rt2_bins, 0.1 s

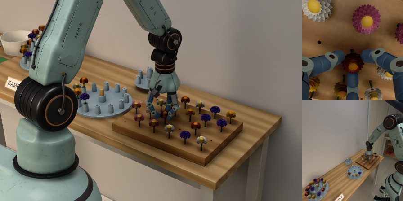R 372 -79 918, 0 -1 -100, 24 97 -1, 28, tips 0 -21 147, 19 11 147, -20 11 147. Base. Camera -748 -852 1713, 70 52 -48, 59 -81 -1

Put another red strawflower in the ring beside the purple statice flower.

0 128 128 132 128 128 128 233 128 128 128 128 128 128 128 128 128 128 128 128
